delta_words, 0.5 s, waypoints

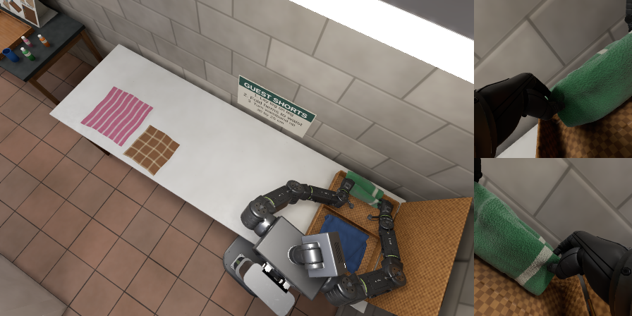R 867 1483 272, 14 91 40, 43 -42 80, 0, tips 9 34 103, 14 50 105, 6 37 53, -9 36 47, -18 35 43. L 702 1481 378, 31 90 30, -54 43 -73, 0, tips 22 -33 103, 13 -49 105, 5 -37 53, -8 -36 47, -18 -35 43. Base. Camera 1583, 3 94 34, 100 -3 0

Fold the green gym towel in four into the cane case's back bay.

R left 26 down 39 near 41 tipaway 1t508527485i506469482m500500500r501500500l501499501 L left 26 down 39 near 41 ccw 1t494472485i506529483m500500501r500501500l500500500 B500500499
